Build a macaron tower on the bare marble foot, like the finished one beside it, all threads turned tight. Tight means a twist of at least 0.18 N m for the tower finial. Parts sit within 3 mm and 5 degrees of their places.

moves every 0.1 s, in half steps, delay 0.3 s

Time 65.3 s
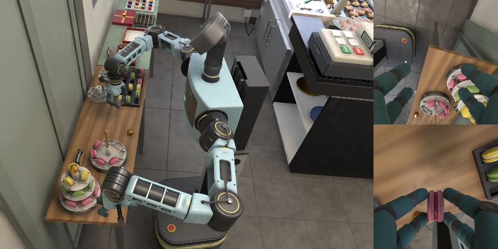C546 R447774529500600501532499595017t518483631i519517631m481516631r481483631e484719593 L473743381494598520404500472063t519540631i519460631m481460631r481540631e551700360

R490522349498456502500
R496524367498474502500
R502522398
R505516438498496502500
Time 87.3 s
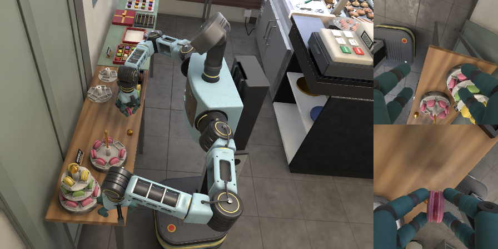C546 R463774516501600501576499565017t519484631i519517631m481516631r481482631e483724589 L473743381494598520404500472063t519540631i519460631m481460631r481540631e551700360

R478528372
R473524408
R480516448
R488508477
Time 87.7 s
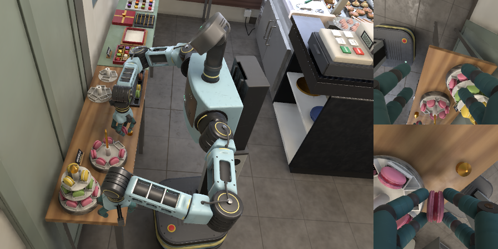C546 R460778490501600501569499572017t519484631i519517631m481516631r481482631e472731565 L473743381494598520404500472063t519540631i519460631m481460631r481540631e551700360

hold
hold
hold
hold
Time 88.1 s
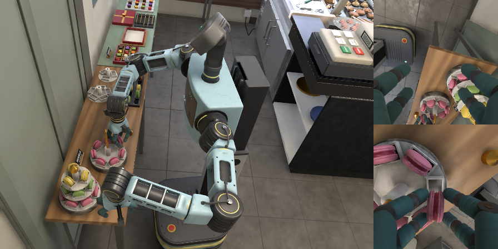C546 R458780483500600500569500573017t519484631i519517631m481516631r481482631e470731559 L473743381494598520404500472063t519540631i519460631m481460631r481540631e551700360

hold
R500500504
R502500506
R502500506
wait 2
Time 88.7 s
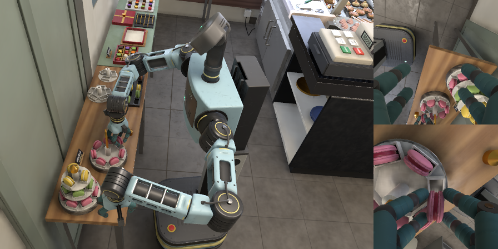C546 R458781483500600500569500573017t519484631i519517631m481516631r481482631e470731559 L473743381494598520404500472063t519540631i519460631m481460631r481540631e551700360

hold
R498512504
R496524506
R496534506
R498534506
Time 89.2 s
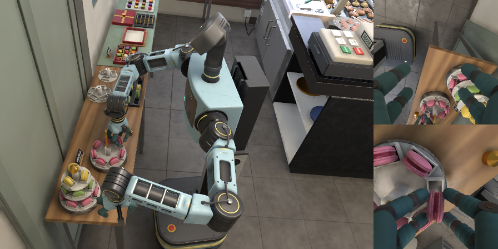C546 R458781484500600500569500573017t519484631i519517631m481516631r481482631e470731559 L473743381494598520404500472063t519540631i519460631m481460631r481540631e551700360

R500528504
R502520502
R502512502i500497499m500497499r500505498
hold
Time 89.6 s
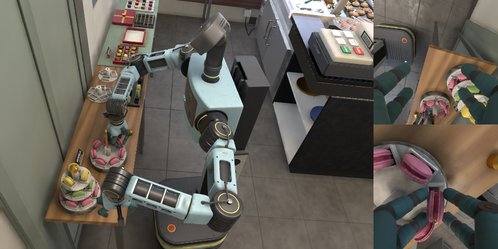C546 R457786484500600500569500573017t519484631i519517631m481516631r481482631e471733560 L473743381494598520404500472063t519540631i519460631m481460631r481540631e551700360

hold
hold
hold
R502498502t500501500i500498500m500498500r500502500
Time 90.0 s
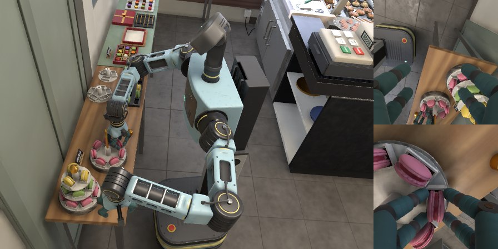C546 R457788484500600500569500573017t519484631i519517631m481516631r481483631e472734560 L473743381494598520404500472063t519540631i519460631m481460631r481540631e551700360

R502496502t500499500i500499500m500499500r500500501
Rt500498500i500502500m500502500r500498500
R502492502t500497500i500503500m500503500r500497500
R504476502
R506458506t500498500m500503500
R513446515r500501500
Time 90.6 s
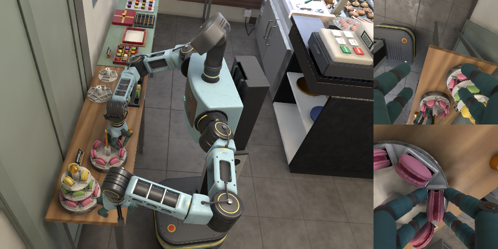C546 R457788484500600500569500573021t519482631i519519631m481518631r481481631e472734560 L473743381494598520404500472063t519540631i519460631m481460631r481540631e551700360

R520446528r500501500
R512456549500502498500
R499468570498504496500
R472478600495510492500
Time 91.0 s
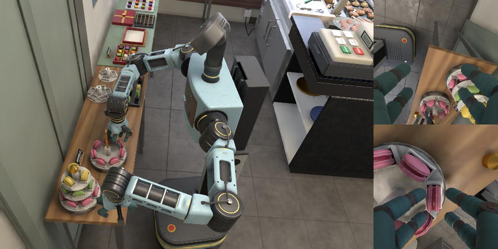C546 R458780486500600500569500573024t519480631i519520631m481520632r481480631e471731562 L473743381494598520404500472063t519540631i519460631m481460631r481540631e551700360

R454484625487518487500
R439488644481526482500
R432492653477532480500
R427496657475534480500
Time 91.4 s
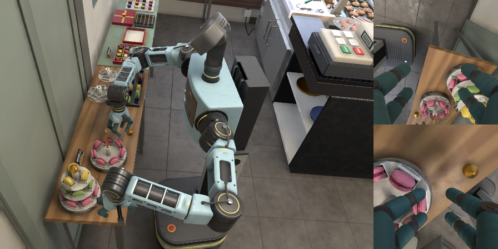C546 R455776500503600497572500569024t519480631i519520631m481520632r481480631e475728575 L473743381494598520404500472063t519540631i519460631m481460631r481540631e551700360

R426498655473536482500
R426500655471536484500
R426502655471536486500
R426504657471536488500
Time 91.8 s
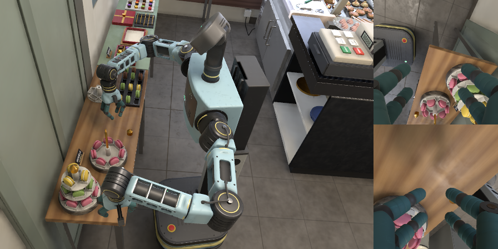C546 R444775524513597481583499555024t519480631i519520631m481520632r481480631e486723593 L473743381494598520404500472063t519540631i519460631m481460631r481540631e552700360

R428504655471534488500
R428504655473534490500
R430506649475530492500
R437512634482522495500
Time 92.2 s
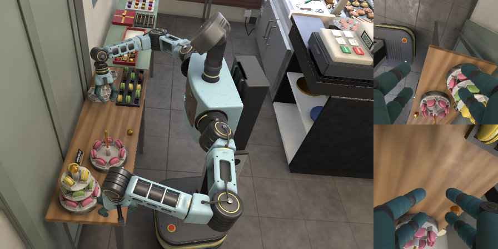C546 R432775548516591462593500537024t519480631i519520631m481520632r481480631e493720600 L473743381494598520404500472063t519540631i519460631m481460631r481540631e551700360

R449516610488514499500
R466526574496506500500
R483532541
R493528515
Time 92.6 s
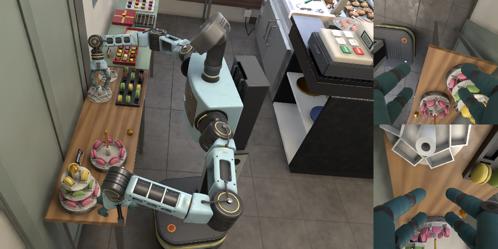C546 R420777571513585449597500524024t519480631i519520631m481520632r481480631e490721597 L473743381494598520404500472063t519540631i519460631m481460631r481540631e551700360

hold
hold
hold
hold
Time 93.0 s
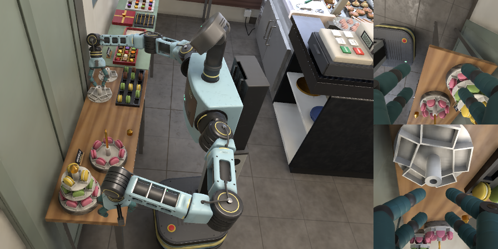C546 R418781576513585448597500523024t519480631i519520631m481520632r481480631e486723593 L473743381494598520404500472063t519540631i519460631m481460631r481540631e552700360

hold
hold
R502498498
R504498496
hold
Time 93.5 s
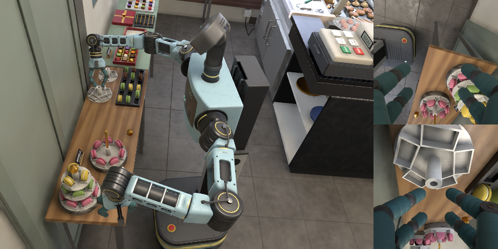C546 R418781576513585449597500523024t519480631i519520631m481520632r481480631e486723593 L473743381494598520404500472063t519540631i519460631m481460631r481540631e551700360

hold
hold
R500518500t500496500i500503500m500503500r500496500
R498534498498502500500
R496546498
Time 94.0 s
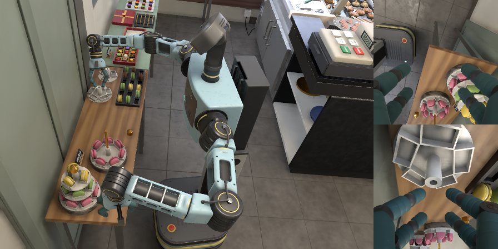C546 R418781576513585449597500523024t519480631i519520631m481520631r481480631e486723594 L473743381494598520404500472063t519540631i519460631m481460631r481540631e551700360

R498542498
R500528500
hold
hold
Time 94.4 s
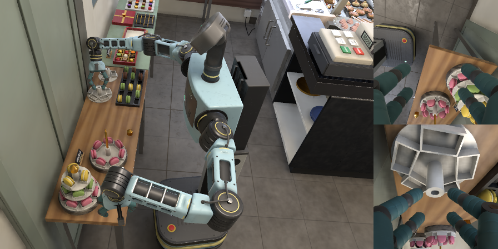C546 R417787575512584448597500523031t519476631i519523631m481523632r481477631e484725591 L473743381494598520404500472063t519540631i519460631m481460631r481540631e551700360

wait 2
Rt500506500i500494500m500494500r500505500
R502496498
Ri500494500m500494500r500505500
R502494500t500506500i500494500m500494500r500505500
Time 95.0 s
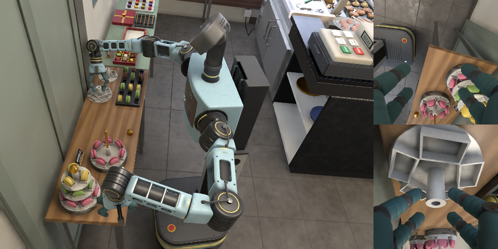C546 R417789576512585448597500522031t519476631i519523631m481523632r481476631e484725590 L473743381494598520404500472063t519540631i519460631m481460631r481540631e551700360

Rt500501500i500499500r500505500
R502494500t500504499i500493498m500494498r500505499
R504492498t500509496i500485494m500488495r500511495
R504488498t500513494i500478490m500483491r500516492
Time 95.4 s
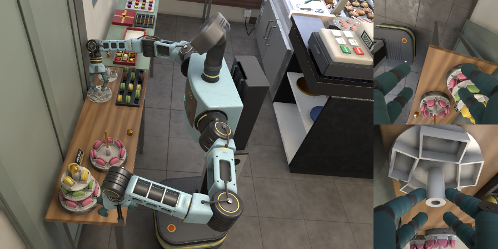C546 R417789575512585448597500522020t519482632i519518632m481516632r481482631e484725590 L473743381494598520404500472063t519540631i519460631m481460631r481540631e551700360

R504474498t500512495i500481492m500487494r500513494
R504458494t500513495i500479491m500490495r500510496
R508436473t500514495i500478491m500490496r500510496
R517420443500502500500i500477490m500490495
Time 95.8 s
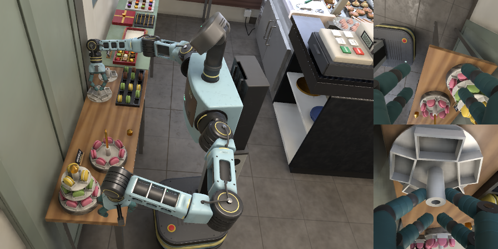C546 R417788575512585448597500522017t519483631i519517631m481505627r481493627e485725591 L473743381494598520404500472063t519540631i519460631m481460631r481540631e552700360

R527408408500506500500r500510495
R535404382500510500500i500478490
R541404363498514500500m500491496r500509496
R541406355498518500500
